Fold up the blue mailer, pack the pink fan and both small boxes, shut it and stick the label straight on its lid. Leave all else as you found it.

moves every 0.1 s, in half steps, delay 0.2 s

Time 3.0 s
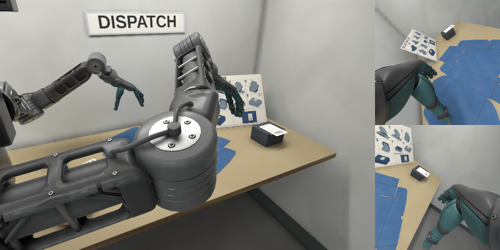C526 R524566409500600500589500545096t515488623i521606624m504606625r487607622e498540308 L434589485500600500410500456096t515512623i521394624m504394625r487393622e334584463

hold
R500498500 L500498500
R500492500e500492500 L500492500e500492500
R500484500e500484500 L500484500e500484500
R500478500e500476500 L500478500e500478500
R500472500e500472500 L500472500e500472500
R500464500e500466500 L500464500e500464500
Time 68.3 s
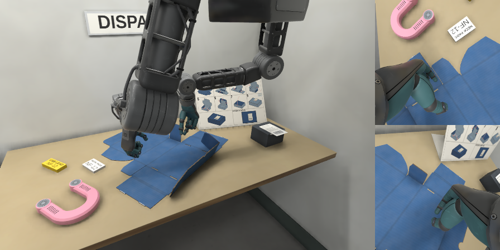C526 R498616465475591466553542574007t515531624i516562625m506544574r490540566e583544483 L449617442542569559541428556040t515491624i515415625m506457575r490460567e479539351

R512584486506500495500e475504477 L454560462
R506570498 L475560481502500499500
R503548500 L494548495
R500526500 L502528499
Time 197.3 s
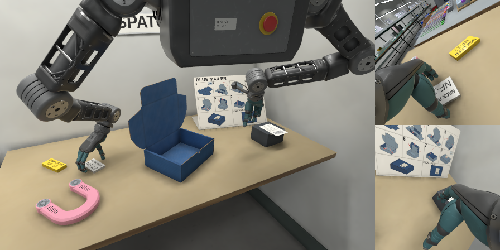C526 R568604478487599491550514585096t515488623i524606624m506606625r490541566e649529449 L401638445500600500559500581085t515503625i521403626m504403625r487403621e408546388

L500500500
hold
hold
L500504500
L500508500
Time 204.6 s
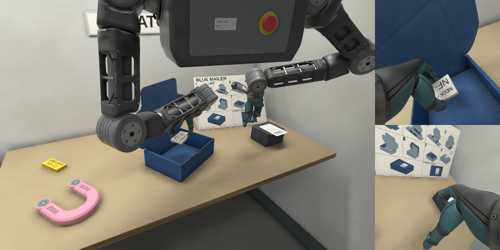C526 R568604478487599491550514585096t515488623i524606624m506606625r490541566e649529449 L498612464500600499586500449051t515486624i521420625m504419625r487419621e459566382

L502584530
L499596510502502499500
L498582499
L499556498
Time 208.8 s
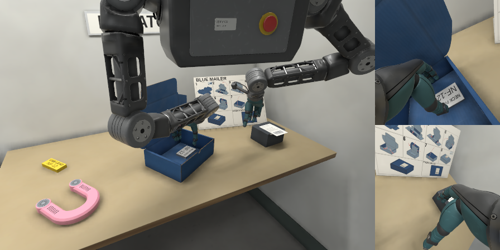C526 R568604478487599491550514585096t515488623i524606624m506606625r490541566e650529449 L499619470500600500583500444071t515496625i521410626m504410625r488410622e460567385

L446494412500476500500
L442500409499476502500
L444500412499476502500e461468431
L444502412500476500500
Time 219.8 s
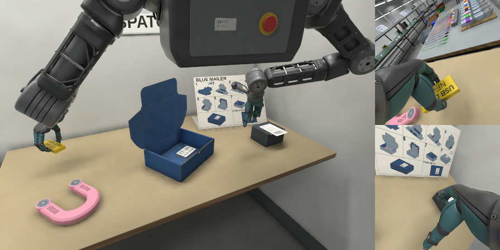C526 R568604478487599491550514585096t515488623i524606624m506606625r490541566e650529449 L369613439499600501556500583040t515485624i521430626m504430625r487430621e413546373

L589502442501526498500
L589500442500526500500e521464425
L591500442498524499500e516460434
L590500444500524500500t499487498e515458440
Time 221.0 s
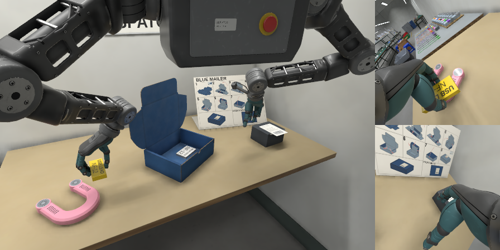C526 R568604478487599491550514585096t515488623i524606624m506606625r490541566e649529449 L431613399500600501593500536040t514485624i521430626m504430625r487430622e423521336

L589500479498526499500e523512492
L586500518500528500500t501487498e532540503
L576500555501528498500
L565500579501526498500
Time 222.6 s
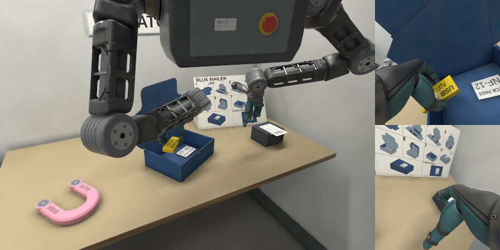C526 R568604478487599491550514585096t515488623i524606624m506606625r490541566e649529449 L489612449500600500592500461040t515485624i521430626m504430625r487430622e459562368

L544518581500522500500e522518571
L529540566501518498500e515512556
L511570541e505506533
L498592514e501502517
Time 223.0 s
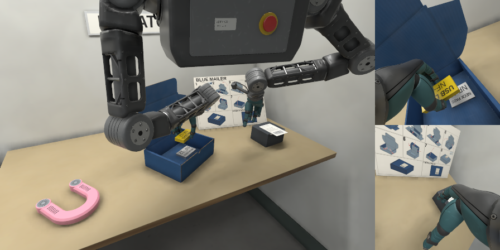C526 R568604478487599491550514585096t515488623i524606624m506606625r490541566e649529449 L500615468500600500584500445040t515485624i521430626m504430625r487430622e463567384

L496582499t502487498i499509498m501504498
L497556497
L500528500
hold
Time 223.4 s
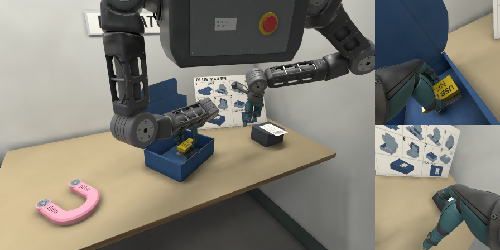C526 R568604478487599491550514585096t515488623i524606624m506606625r490541566e649529449 L500632471500600500582500443040t515485624i521430625m504430625r487430621e464567387

L500500500
hold
hold
Lt500487498m500504499
L501502498
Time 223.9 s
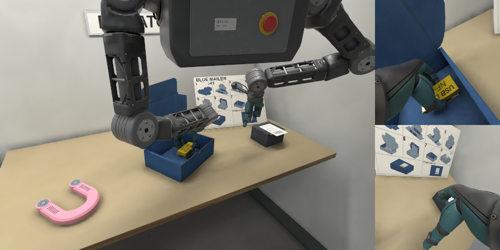C526 R568604478487599491550514585096t515488623i524606624m506606625r490541566e649529449 L500634471501600500583500444040t516485624i521430625m504430625r487430621e464567387

L500506500
L500508500
L500508500
L500510500
L500510500
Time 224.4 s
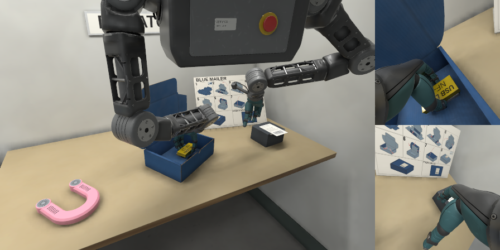C526 R568604478487599491550514585096t515488623i524606624m506606625r490541566e649529449 L500635471500600500583500444040t516485624i521430625m504430625r487430621e464567388

L501500498
hold
L500500500
hold
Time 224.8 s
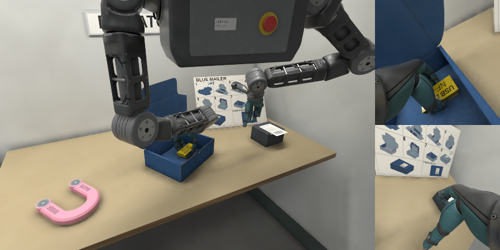C526 R568604478487599491550514585096t515488623i524606624m506606625r490541566e649529449 L500636471500600500583500444040t515486624i520431625m504431625r487430621e464567387

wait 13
Lt500486499i500508499r500501500
hold
hold
hold
hold
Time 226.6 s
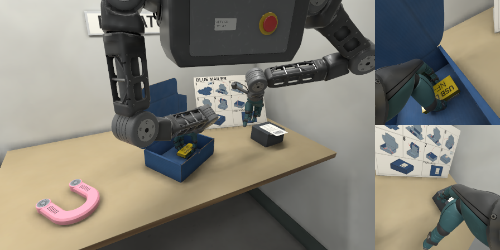C526 R568604478487599491550514585096t515488623i524606624m506606625r490541566e649529449 L500635471500600500583500444041t515486624i521430626m504430625r487431622e464567388

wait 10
Lt500493499i500504499m500501499
Lt499500500i500501500m500501500r500501500
Lt500502500i500498500m500498500r500498500
Lt500504500i500495500m500496500r500495500
Lt500506500i500486500m500489500r500488500
Li500486499
Lt500499500i500488499
Lt500496500i500498500
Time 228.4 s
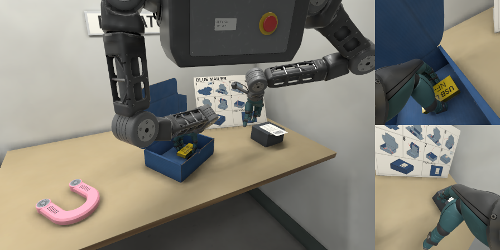C526 R568604478487599491550514585096t515488623i524606624m506606625r490541566e649529449 L500636471500600500583500444058t515492625i521419626m504421625r487420622e464567388

L502486501t500495500i500503500
L502464501
L500438500
L499414498
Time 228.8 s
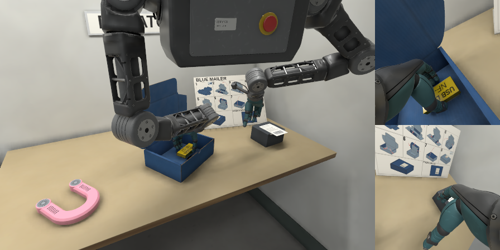C526 R568604478487599491550514585096t515488623i524606624m506606625r490541566e649529449 L501632471501600500583500444055t515488625i521418625m504419625r487419622e464567387

L487416480t500506500i500494500m500494500r500494500
L470440452e462490456
L454468427m500495500r500495500e444484441
L445488414499498502500e437476428
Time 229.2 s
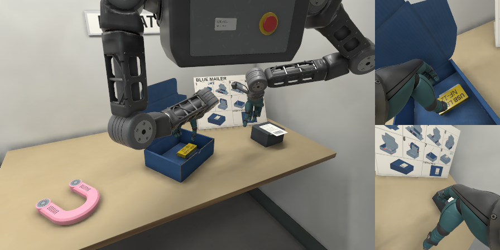C526 R568604478487599491550514585096t515488623i524606624m506606625r490541566e650529449 L497616466501600500583499444063t515492625i521414625m504415625r487414622e460566381

L444498412
L445500414
L445502414
L444502412500498500500
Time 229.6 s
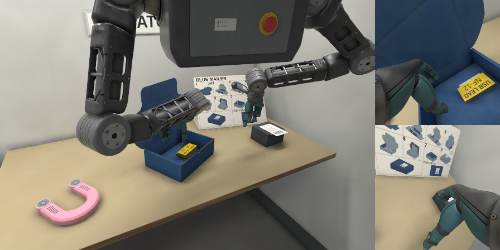C526 R568604478487599491550514585096t515488623i524606624m506606625r490541566e650529449 L484614445500600500583500444066t515494625i521413625m504413625r487412622e446559365

L444500412e428438446
L443500413e426432454
L445502414e428428461
L444502412499498502500e430426468
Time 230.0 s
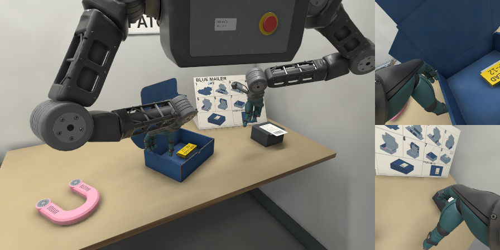C526 R568604478487599491550514585096t515488623i524606624m506606625r490541566e650529449 L472614426500600500584500445066t515494625i521413625m504413625r487412622e430545352

L443500413e432422477
L445500414500498500500e433420487
L441500415
L435500421e428426521
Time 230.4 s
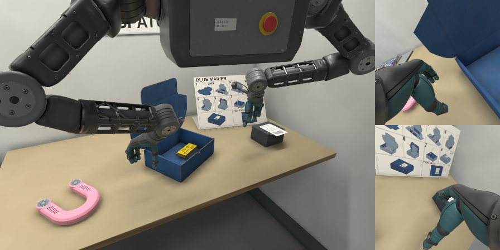C526 R568604478487599491550514585096t515488623i524606624m506606625r490541566e650529449 L461614409500600500584500446066t515494625i521413625m504413625r487412622e415528347

L425500433499498502500e421432546
L415500447e419436567
L406500457500498500500
L403500460
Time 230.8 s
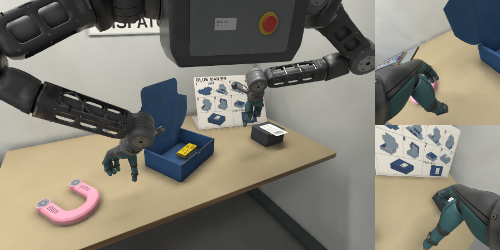C526 R568604478487599491550514585096t515488623i524606624m506606625r490541566e649529449 L445614394500600500585500447066t515494625i521413625m504413625r487412622e398512356

L405502461
L407508461499498502500
L426518469
L461532483
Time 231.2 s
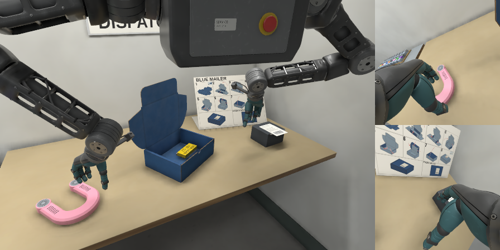C526 R568604478487599491550514585096t515488623i524606624m506606625r490541566e650529449 L425615386500600500585500448066t515494625i521413625m504413625r487412622e388499368

L489532495
L500518500
hold
hold
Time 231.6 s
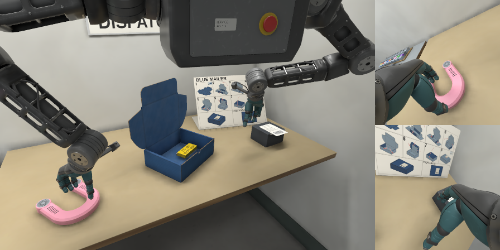C526 R568604478487599491550514585096t515488623i524606624m506606625r490541566e650529449 L419620383500600500586501448066t515494625i521413625m504413625r487412622e389500367

hold
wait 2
L502498499
hold
hold
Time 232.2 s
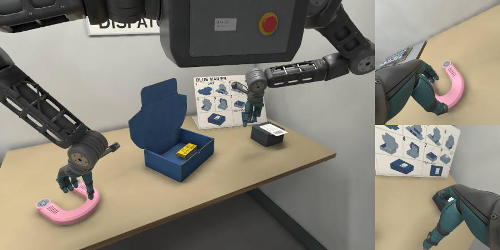C526 R568604478487599491550514585096t515488623i524606624m506606625r490541566e649529449 L419620383499600500586501448066t515494625i521413625m504413625r487412622e389500367

hold
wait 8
L502514501500496500500
L504528501500494500500e510524488
L506540500500494500500
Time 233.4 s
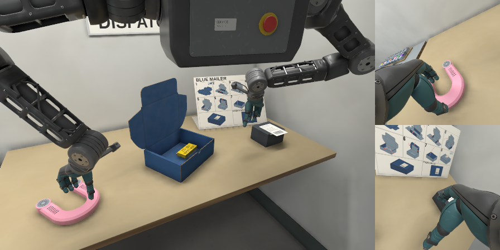C526 R568604478487599491550514585096t515488623i524606624m506606625r490541566e650529449 L420622383499600500587501450066t515494625i521413625m504413625r487412622e389501366

L504548501500494500500
L502552499
L500550500
L500540500
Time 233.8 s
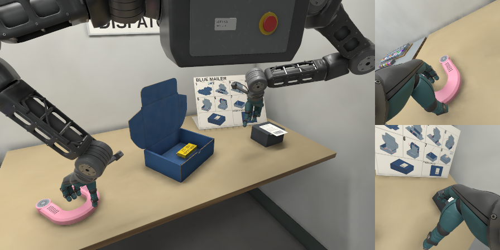C526 R568604478487599491550514585096t515488623i524606624m506606625r490541566e649529449 L421631383500600500588500453066t515494625i521413625m504413625r487412622e394509362

L500528500
hold
L500504500
L500500500
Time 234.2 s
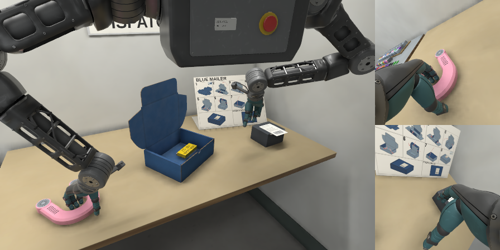C526 R568604478487599491550514585096t515488623i524606624m506606625r490541566e649529449 L421638383499600500588500452066t515494625i521413625m504413625r487412622e397514359

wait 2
Lt500498500i500503500m500502500r500502500
Lt500495500i500506500m500505500r500505500
hold
Lt500496500i500505500m500505500r500505500
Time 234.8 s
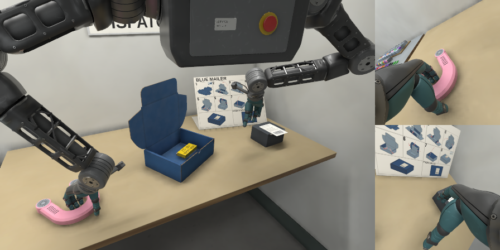C526 R568604478487599491550514585096t515488623i524606624m506606625r490541566e649529449 L421638383500600500588500453059t515491625i521417625m504416625r487416622e397514359

Lt500496500i500505500m500505500r500505500
Lt500496500i500505500m500505500r500505500
Lt500496500i500505500m500505500r501500500
Lt500496500i500505500m500505500r500499500
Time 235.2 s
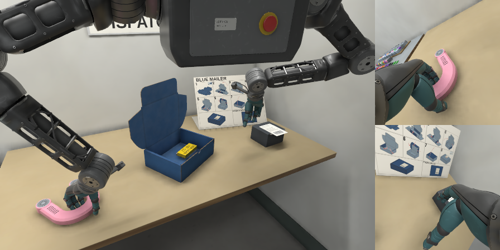C526 R568604478487599491550514585096t515488623i524606624m506606625r490541566e649529449 L421638383499600500588501452050t515487625i521422625m504421625r487419622e397514359

Lt500496500i500504500m500505500
Lt500496500i500499500m500505500
Lt500496500m500505500
Lt500495500m500499500
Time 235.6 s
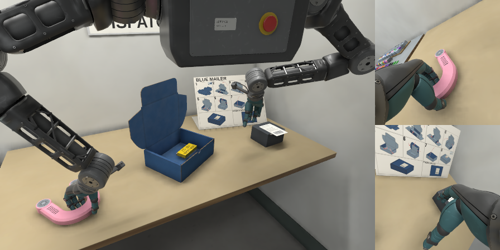C526 R568604478487599491550514585096t515488623i524606624m506606625r490541566e649529449 L421638383499600500588501452041t515482625i521425625m504427625r487418622e397514359

Lt500499500m500499500
Lt501492498i500505499m500503499r500501500
Lt501481495i500512498m500509498r500503500
Lt502471491i500517497m500512497r500505499
Lt502472491i500516497m500512496r500505499
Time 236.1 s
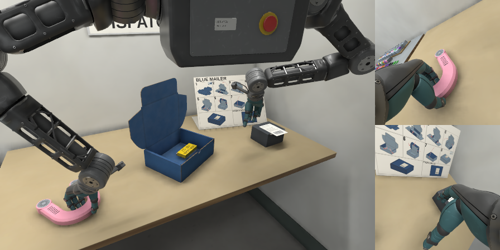C526 R568604478487599491550514585096t515488623i524606624m506606625r490541566e649529449 L421638383500600500588500452035t515478624i521427625m504428625r487420622e397514359

Lt502476493i500513497m500511497
Lt501480495i500511498m500510497r500503500
hold
hold
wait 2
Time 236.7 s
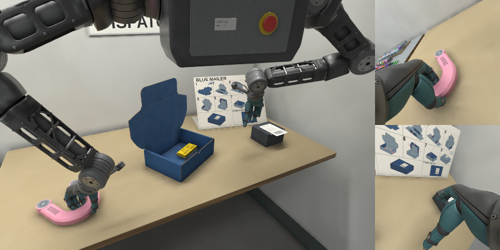C526 R568604478487599491550514585096t515488623i524606624m506606625r490541566e649529449 L421638383500600500588500452035t516478624i521427625m504429625r487422622e397514359

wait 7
Lt499479495
hold
hold
hold
hold
hold
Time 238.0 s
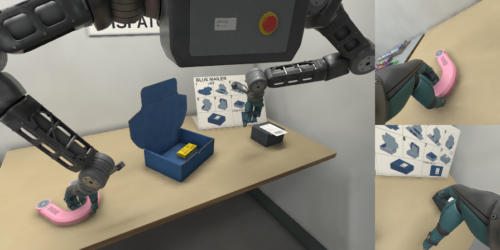C526 R568604478487599491550514585096t515488623i524606624m506606625r490541566e649529449 L421638383500600500588500453035t515478624i521428625m504429625r487422622e397514359

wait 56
Lm501509498
hold
hold
hold
hold
hold
hold
hold
hold
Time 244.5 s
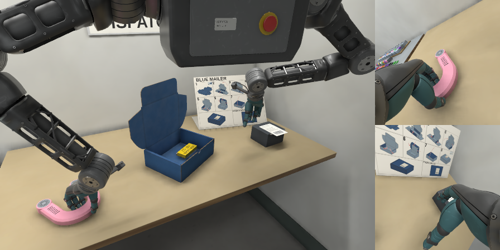C526 R568604478487599491550514585096t515488623i524606624m506606625r490541566e649529449 L421638383500600500588500453035t515478624i521428625m504429626r487422622e397514359

hold
L500476500
L500448500
L498420499m500509497
L501402502t500477494
L521406506500508500500t500474492i499513496m500510496
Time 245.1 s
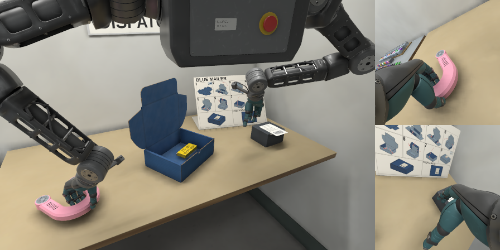C526 R568604478487599491550514585096t515488623i524606624m506606625r490541566e649529449 L421625383500600500588500453035t515478624i521428625m504429626r487422622e392506363

L547426509500518500500t501471491i499515496m501511496r500504500
L571460512500528500500t501470491i500516496m501512496
L586488518502534501500
L594500520501538502500
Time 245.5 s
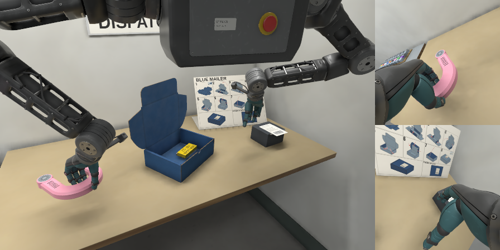C526 R568604478487599491550514585096t515488623i524606624m506606625r490541566e649529449 L432612386500600499579499439035t515478624i520428625m505429626r487422622e388499368

L595500518499538502500
L592500520500538500500
L592500520500538500500
L592500520500536500500
